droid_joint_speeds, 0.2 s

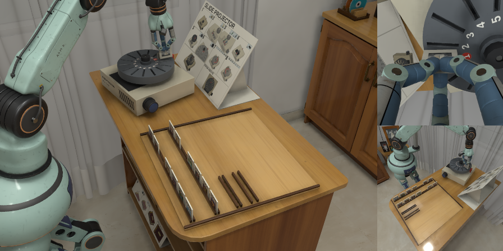R joints -34 37 66 -9 62 -99, 527 350 189, 14 4 -99, -72 69 -7, 0, tips 0 -7 146, 6 3 146, -9 5 147. Torso joints 239. Base. Camera 9 -994 918, 33 72 -61, 91 -42 0

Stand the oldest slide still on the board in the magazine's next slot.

[0.00, 0.00, 0.13, -0.02, -0.12, 0.12, 1.00, 0.000, 0.000, 0.000, 0.000, 0.000, 0.000, 0.000, 0.000, 0.000, 0.000, 0.000, 0.000, 0.00]
